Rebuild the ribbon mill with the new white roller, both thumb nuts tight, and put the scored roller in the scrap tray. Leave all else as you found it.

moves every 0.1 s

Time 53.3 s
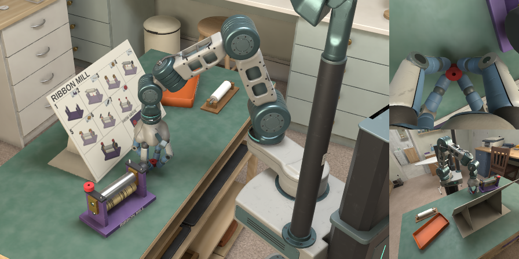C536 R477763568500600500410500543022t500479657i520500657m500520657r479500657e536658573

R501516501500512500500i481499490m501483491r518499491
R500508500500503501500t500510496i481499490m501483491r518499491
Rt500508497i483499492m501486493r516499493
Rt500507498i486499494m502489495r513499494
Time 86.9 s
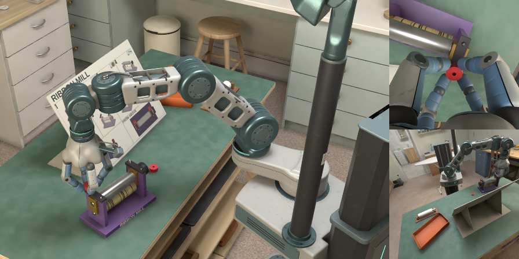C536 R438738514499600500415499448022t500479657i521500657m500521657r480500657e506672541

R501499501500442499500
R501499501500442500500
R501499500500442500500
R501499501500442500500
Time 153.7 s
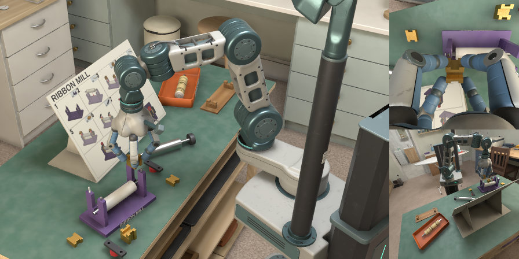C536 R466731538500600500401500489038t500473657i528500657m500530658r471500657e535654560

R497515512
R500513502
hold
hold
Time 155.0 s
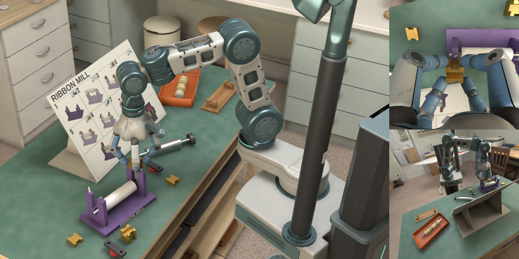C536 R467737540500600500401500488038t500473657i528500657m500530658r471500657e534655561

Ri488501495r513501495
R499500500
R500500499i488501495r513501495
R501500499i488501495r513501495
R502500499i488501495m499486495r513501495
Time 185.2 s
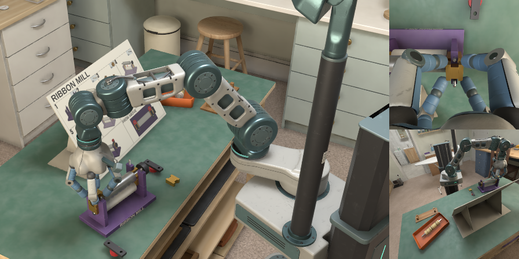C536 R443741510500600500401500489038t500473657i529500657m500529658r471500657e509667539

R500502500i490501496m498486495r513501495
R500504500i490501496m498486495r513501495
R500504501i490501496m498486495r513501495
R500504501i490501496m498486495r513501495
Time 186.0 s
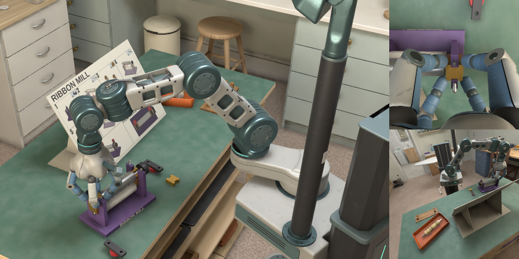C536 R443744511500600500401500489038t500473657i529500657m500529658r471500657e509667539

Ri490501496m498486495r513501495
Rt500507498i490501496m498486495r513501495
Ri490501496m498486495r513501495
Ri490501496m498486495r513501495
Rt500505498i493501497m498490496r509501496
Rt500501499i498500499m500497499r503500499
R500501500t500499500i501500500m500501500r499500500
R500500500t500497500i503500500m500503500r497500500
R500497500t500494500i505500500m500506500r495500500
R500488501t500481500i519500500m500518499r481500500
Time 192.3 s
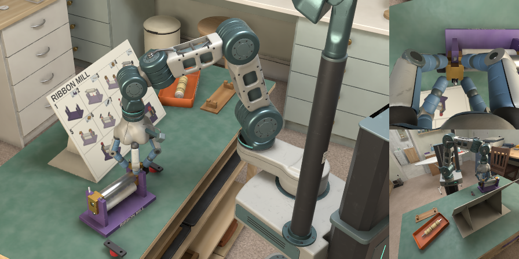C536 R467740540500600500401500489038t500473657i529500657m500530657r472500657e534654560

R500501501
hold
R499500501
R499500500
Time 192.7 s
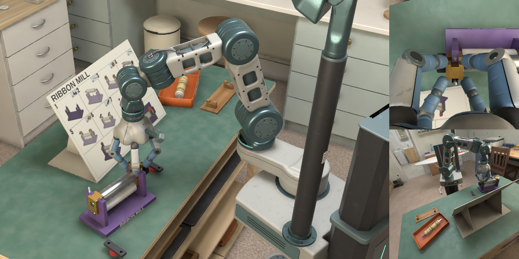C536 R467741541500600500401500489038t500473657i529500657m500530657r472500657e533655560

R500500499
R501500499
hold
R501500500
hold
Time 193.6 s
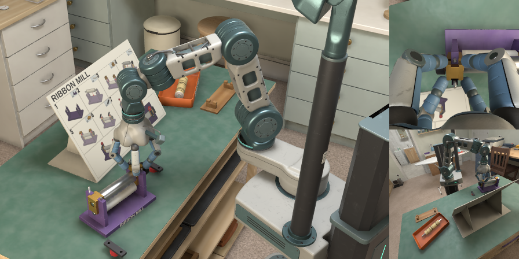C536 R467742540500600500401500489038t500473657i529500657m500530657r472500657e533655560

R500504500i489501496r512501495
R500504500
R500504501
R501504501
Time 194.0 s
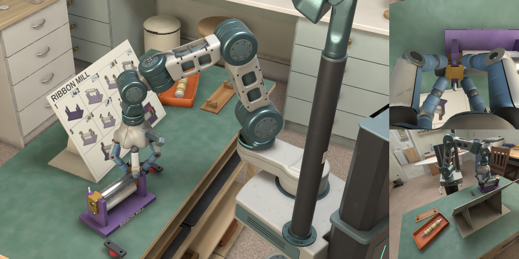C536 R467744540500600500401500489038t500473657i529500657m500530657r472500657e532655560

R501504500i489501495r513501495
R500500500i489501495r513501495
Ri489501495r513501495
Ri489501496r513501495
Ri489501496r513501495
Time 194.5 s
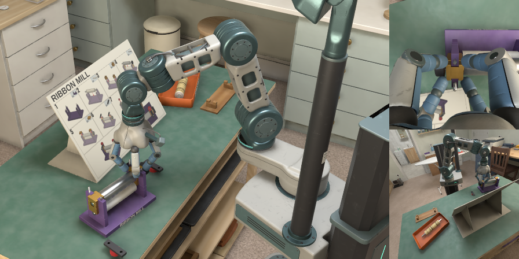C536 R467744540500600500401500489038t500473657i529500657m500530657r472500657e532655560

Ri489501496r513501495
Ri489501496r513501495
Rt500505498i492501497m500490497r509501497
R501499500t500501499i498500499m500497499r503500499
Rt500499500i501500500m500501500r499500500
R500498500t500497500i503500500m500503500r497500500
R500496500t500494500i505500500m500505500r494500500
R500487501t500481500i519500500m500518499r481500499
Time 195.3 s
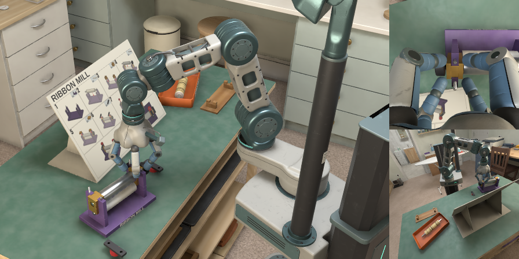C536 R467743540500600500401500489045t500469657i532500657m500533658r469500658e533655560

R502480505500502500500t500472501i529500501m500528500r472500500
R507476518500511500500t500475500m500524500r475500500
R512479533500523500500r484500500
R514488541500539500500
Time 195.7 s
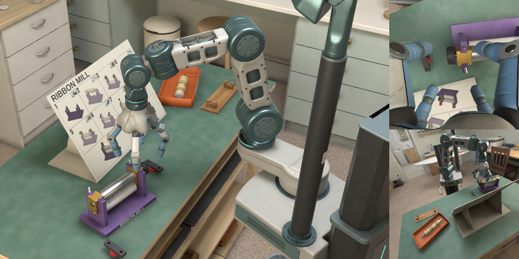C536 R470734548499600500400499506100t500440657i559500658m500559658r441500658e539653564

R515501541500548499500
R514517539500542499500
R513530536500528500500
R510542527500514500500
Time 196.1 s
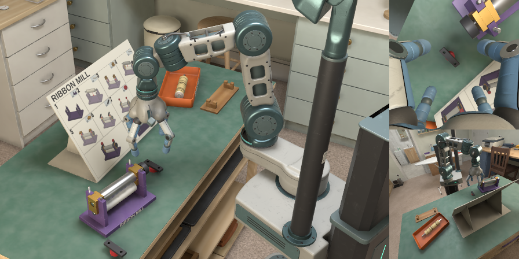C536 R475740564500600500420500560103t500439657i561500658m500561658r439500658e544652569

R506546516
R503540507
R501528503
R500514500
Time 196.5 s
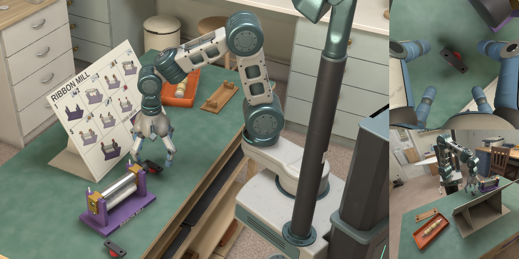C536 R477756569501600500422501563103t500439657i561500658m500561658r439500658e538654571

hold
hold
hold
R500509500t500507500i493500500m500493500r507500500
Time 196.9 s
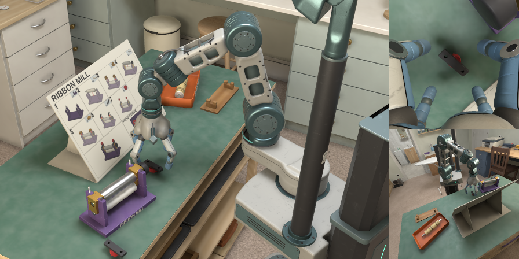C536 R477757569500600500422500563103t500439657i561500658m500561658r439500658e538654571

R500517500t500512500i488500500m500488500r512500500
R500518500t500512500i488500500m500488500r512500500
R500514500t500512500i488500500m500488500r512500500
R500508500t500512500i487500500m500488500r512500500
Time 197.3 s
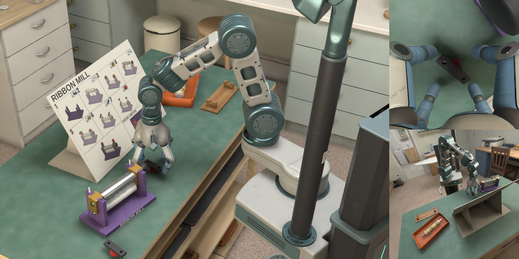C536 R477764569500600500422500562077t500452657i548500658m500549658r451500658e534655570

Rt500511500i489500500m500488500r512500500
Rt500504499i493500498m500493498r507500498
Rt500507497i489500496m500487496r511500496
Rt500512495i483500493m500479492r517500493
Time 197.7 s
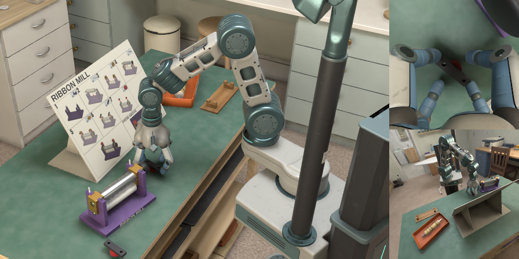C536 R477765569500600500422500562064t500459657i536500656m500542657r463500656e534655570

R500498500t500513496i484500494m500479493r516500494
R500488500t500515496i487500496m500477493r512500496
R500476499i494500499r506500499
R500463498r502500500
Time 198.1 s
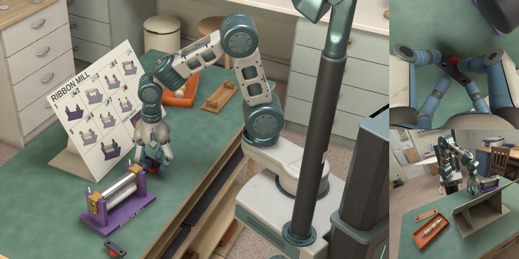C536 R477760569500600500422500562062t500460656i520500651m500541657r479500651e537654570

R498454495
R495450490
R493451482
R488462470
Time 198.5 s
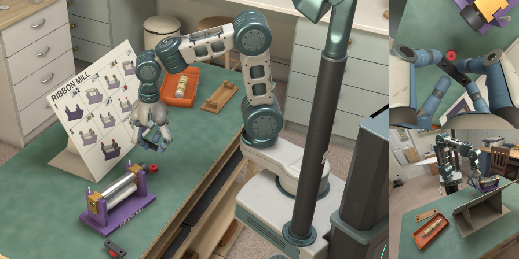C536 R475740564500600500422500562062t500461656i519500651m500542657r480500651e544652569

R484475460
R481488454
R482498454
R486506465
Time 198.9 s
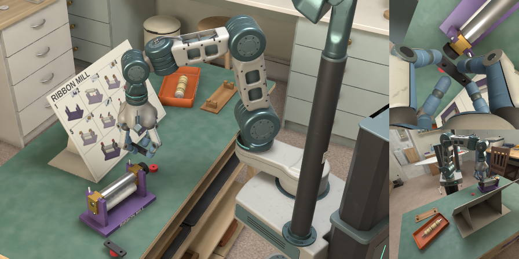C536 R468733546500600500422500563062t500461656i519500651m500542657r480500651e537653561

R491510478
R496507490
hold
hold
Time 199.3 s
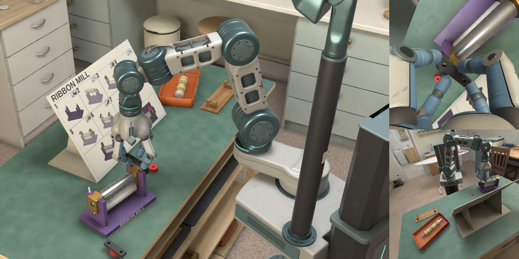C536 R466736540500600500422500562062t500461656i519500651m500542657r480500651e533654558

hold
R501500500t500513497i501500501r499500501
R502502500
R503503500
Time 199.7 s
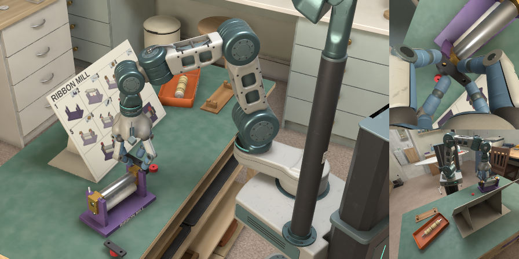C536 R466737540500600500422500562062t500460657i520500652m500541657r479500651e534653558

R503504500t500513496i502500500m500479493r499500500
R502503500t500512497m500480494r498500501
R501502500t500511497i503500501m500481494r497500501
R500501500t500512497r498500501
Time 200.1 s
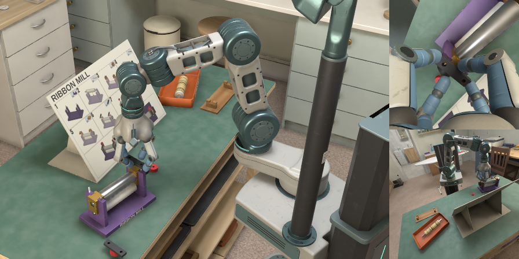C536 R467738540500600500422500562062t500460657i522500652m500541657r477500652e534653558

R500502500i501500500m500479493r500500499
R500502500t500513496i499500499r501500499
R500502500
R500503500t500514496i498500499m500478493r502500500
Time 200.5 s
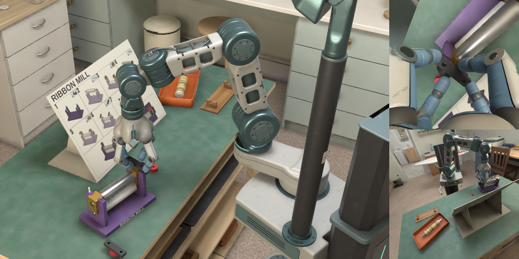C536 R467739540500600500422500562062t500460657i522500652m500541657r477500652e534654558

R500504500i497500499m500477492
R500505500r502500499
R501505500i499500500r501500500
R501505500t500513496i501500500m500478493r499500500
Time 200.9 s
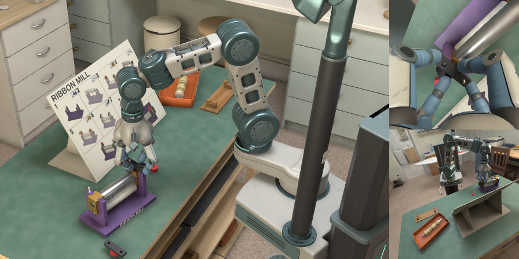C536 R467741540500600500422500562062t500460657i520500651m500541657r479500651e533654558

R500504500
R500504500t500512497i502500501m500479494r498500501
R500504500m500479493
Rt500513496i500500501m500478493r501500500
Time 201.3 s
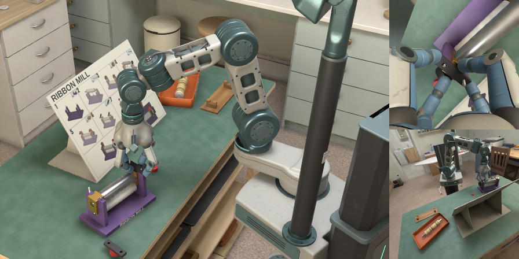C536 R467743540500600500422500562062t500460657i521500652m500541657r478500652e533654558

R500499500r501500500
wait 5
Rt500507498m500489497
R501499500t500500499m500499500
R501498500t500498500i502500500m500502500r498500500
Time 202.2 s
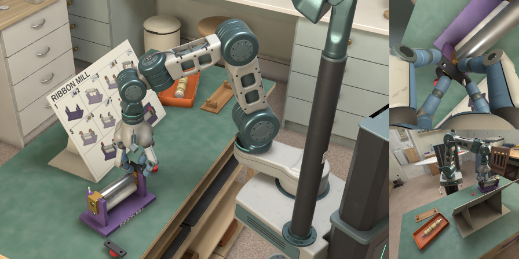C536 R467742540500600500422500562065t500459657i521500652m500543658r479500652e533654558

R500496500t500496500i505500500m500504500r495500500
R500489500t500489501i519500503m500509500r481500503
R500481496t500478501i534500505m500522500r467500505
R497477482t500484500i532500504m500516499r469500504
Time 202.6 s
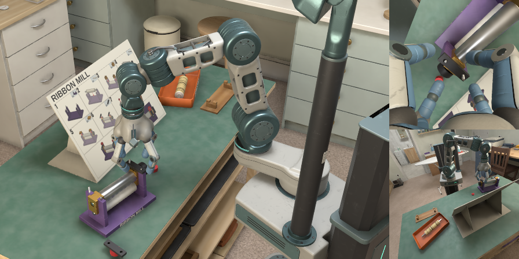C536 R467736539500600500422500563095t500443658i544500656m500557658r456500656e534653558

R493478466i522500502m500509499r478500502
R490487453501500500500i511500501r489500501
R490496448i505500500
R490501445i503500500r497500500
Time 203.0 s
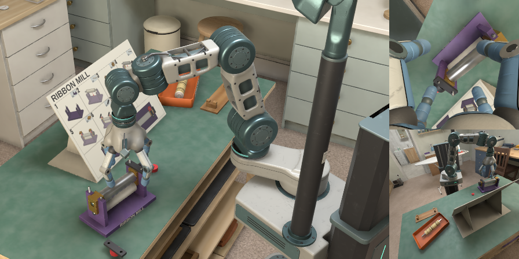C536 R463732519500600501422500563104t500439657i560500657m500561657r440500657e529654549

R490503445r498500500
R490504445
R490507447499501501500
R491518452
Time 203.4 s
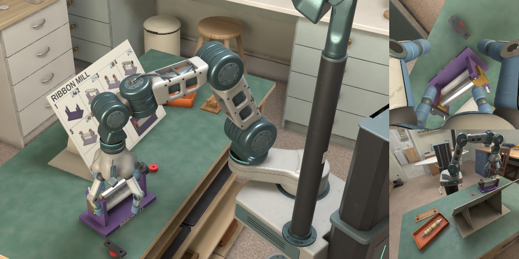C536 R460734496500600501423500563104t500439657i561500657m500561657r439500657e521658534

R492531460
R494542473
R497547484
R499540493
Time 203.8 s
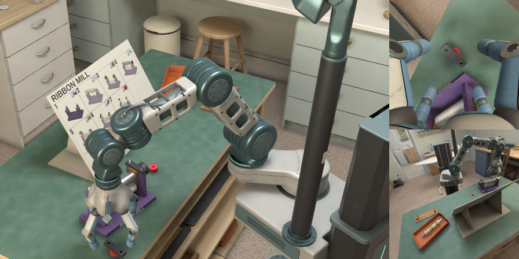C536 R458752485500600501423500563104t500439657i561500657m500561657r439500657e514664524

R500529498
R501515501
R500505501
hold
hold
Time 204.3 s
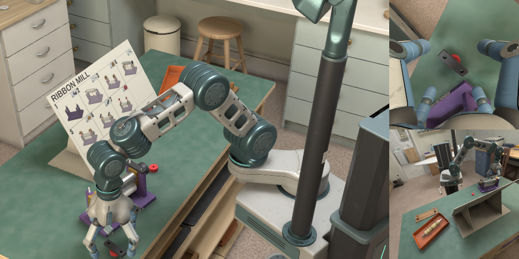C536 R458758484500600500423500563104t500439657i561500657m500561657r439500657e513665523

R501508501t500506500i494500500m500494500r506500500
R501516501500499500500t500512500i488500500m500488500r512500500
R500518500t500512500i488500500m500488500r512500500
R500515500t500512500i488500500m500488500r512500500
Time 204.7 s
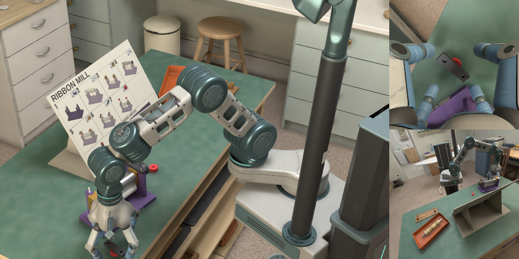C536 R458763485500600500422500563084t500449657i552500657m500552657r448500657e511667522

R501508500t500512500i488500500m500488500r512500500
Rt500511500i488500500m500488500r512500500
Rt500502499i496500499m500496499r504500499
Rt500505498i492500497m500491497r508500497
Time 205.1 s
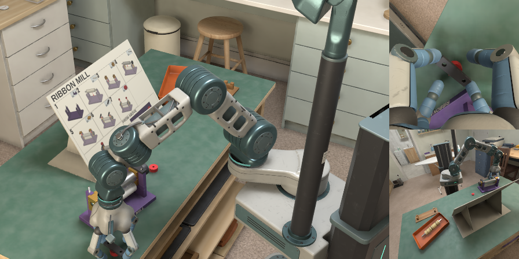C536 R458765485500600500422500563065t500459657i540500657m500543658r460500657e511667522

Rt500510497i485500495m500483495r515500495
R500498500t500513496i482500494m500480494r518500494
R500490500r513500496
R499479501t500516496i491500497m500477493r509500497
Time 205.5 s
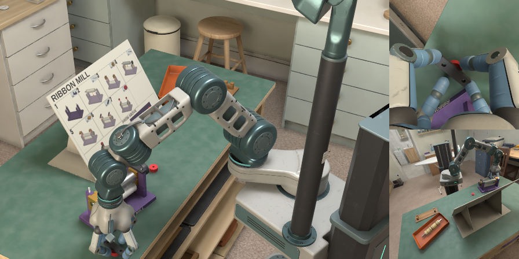C536 R458764485500600500422500563062t500460656i524500652m500541657r476500652e511667522

R498467504
R495459508t500515496i498500500
R491457515
R487459523
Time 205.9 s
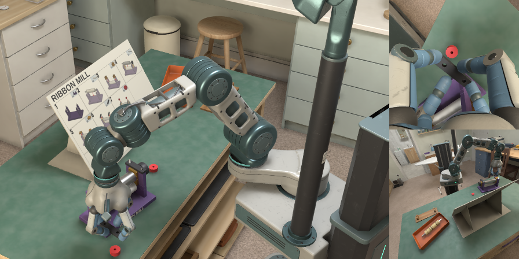C536 R456748488499600500422500563062t500461657i520500651m500542657r481500650e514663526

R483466531
R479473536
R478480539t500514496r499500501
R479486537
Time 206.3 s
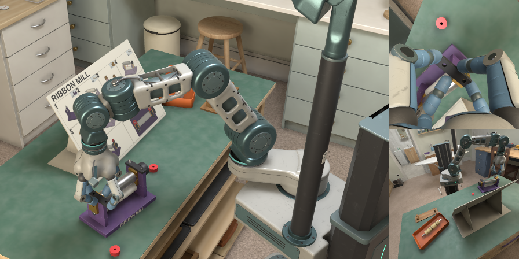C536 R447735502500600500422500563062t500461657i520500651m500542657r481500650e512663533

R484497527
R490507516
R496508507
Rt500513496i501500500m500478493r499500500
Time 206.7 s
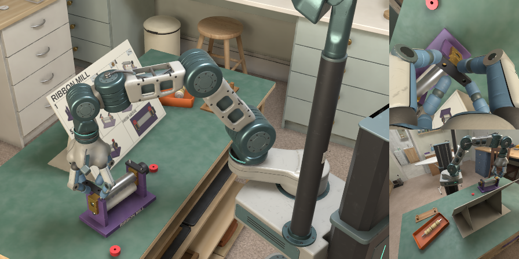C536 R442736511500600500422500563062t500461657i520500651m500542657r480500651e510664536

hold
hold
Rt500514496i499500500m500476493r501500500
R502501500
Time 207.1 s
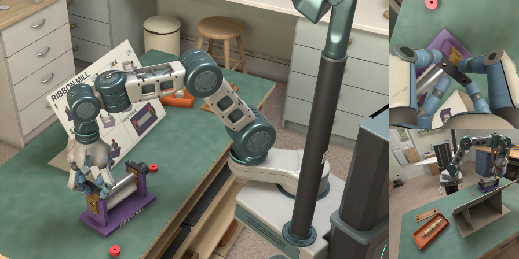C536 R442736510500600500422500563062t500461657i520500651m500542657r479500651e510664536

R503503500
R504504500
Rt500513497i501500501m500478493r499500501
R501502500t500512497i503500501m500479493r498500501
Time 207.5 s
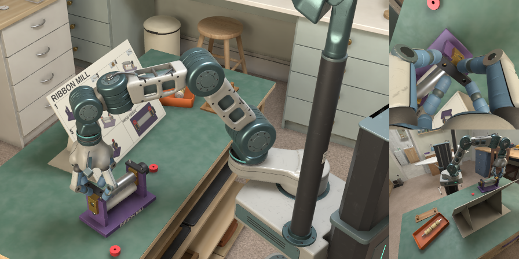C536 R443738510499600500422500563062t500461657i520500651m500542657r480500652e511664536

Rm500480494r497500501
R500502500t500510497i504500501m500482494r496500501
R500502500i504500501m500482495r496500501
R500502500t500511497i502500501m500481494r499500500
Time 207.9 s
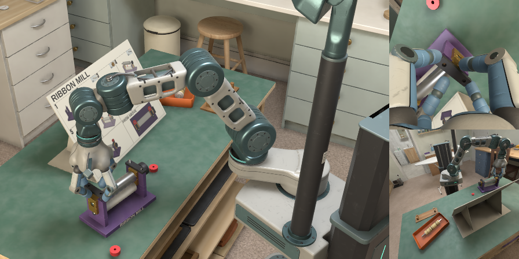C536 R443739510500600500422500563062t500460657i524500652m500542657r476500653e510664536

R500503500t500512496i498500499m500478493r502500499
R500504500t500514496i495500498m500476492r505500498
R500504500
R500504500r502500499
